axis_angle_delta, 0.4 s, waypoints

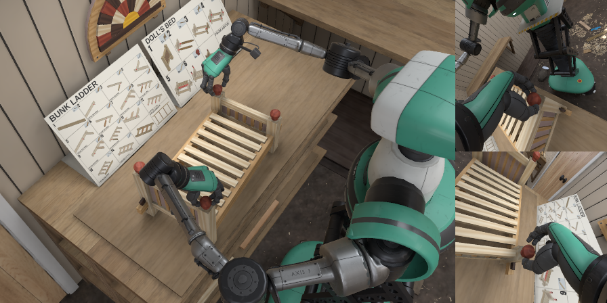R 592 -304 212, 1 0 -100, 52 85 0, 39, tips 14 19 124, 24 73 125, 7 74 125, -10 40 66, -22 39 59. L 446 144 275, 1 -1 -100, 76 65 0, 25, tips 14 -26 124, 24 -65 125, 6 -66 125, -10 -43 56, -22 -42 51. Base. Camera 184 659 1320, 21 -54 -82, -93 -36 0

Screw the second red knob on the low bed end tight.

right position: 0.1 -0.1 -0.2; rotation: -0.73 -0.60 0.32 0.1; gripper: 3.8; thumb: 0.1 0.3 0.0; index: -0.1 -0.2 0.0; middle: 0.0 -0.2 0.0; ring: 0.0 0.0 0.0; little: 0.0 0.0 0.0
left position: 0.1 -0.1 0.0; rotation: 0.53 -0.11 -0.84 0.7; gripper: 0.9; thumb: -0.7 -2.5 -0.9; index: -0.2 1.1 -0.3; middle: 0.0 1.2 -0.5; ring: 0.0 0.0 0.0; little: 0.0 0.0 0.0
base: 0.0 0.0 0.0
